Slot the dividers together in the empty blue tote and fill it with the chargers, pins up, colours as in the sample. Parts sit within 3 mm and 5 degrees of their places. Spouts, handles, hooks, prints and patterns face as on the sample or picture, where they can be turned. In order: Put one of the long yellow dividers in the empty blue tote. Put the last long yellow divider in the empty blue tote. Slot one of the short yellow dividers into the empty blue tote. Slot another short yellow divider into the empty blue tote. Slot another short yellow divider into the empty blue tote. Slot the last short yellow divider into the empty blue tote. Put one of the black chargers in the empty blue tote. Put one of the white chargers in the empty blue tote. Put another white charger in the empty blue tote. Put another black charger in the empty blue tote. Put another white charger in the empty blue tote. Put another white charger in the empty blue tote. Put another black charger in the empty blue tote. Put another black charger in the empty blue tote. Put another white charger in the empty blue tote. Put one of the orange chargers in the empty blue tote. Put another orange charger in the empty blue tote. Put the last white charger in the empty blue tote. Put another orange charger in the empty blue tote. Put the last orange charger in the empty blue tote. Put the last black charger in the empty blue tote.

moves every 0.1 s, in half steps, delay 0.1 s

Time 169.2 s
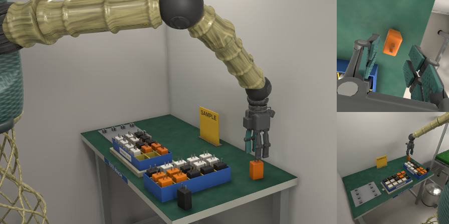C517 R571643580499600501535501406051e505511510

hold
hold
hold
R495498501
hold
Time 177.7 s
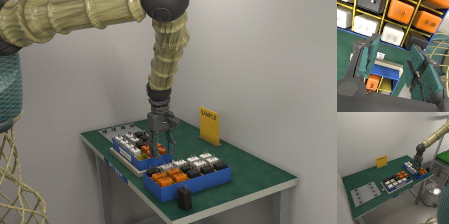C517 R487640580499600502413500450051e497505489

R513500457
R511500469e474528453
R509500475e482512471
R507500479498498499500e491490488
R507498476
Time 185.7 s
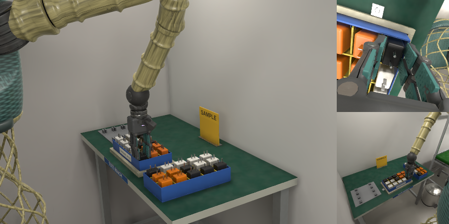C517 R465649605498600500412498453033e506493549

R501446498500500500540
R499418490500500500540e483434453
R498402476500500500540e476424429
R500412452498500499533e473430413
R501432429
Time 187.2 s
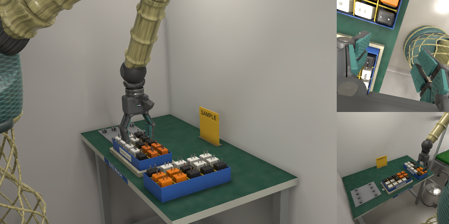C517 R466623578498600500412499453080e494471508

hold
hold
hold
hold
hold
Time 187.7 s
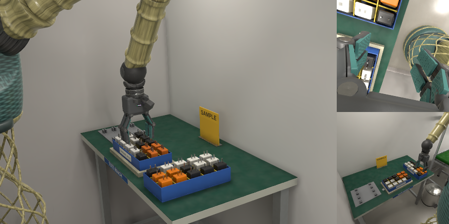C517 R466623578499600500412499453080e494471508

hold
hold
hold
hold
hold
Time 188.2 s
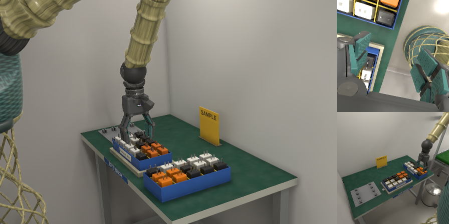C517 R466623578499600500412499453080e494471508

done
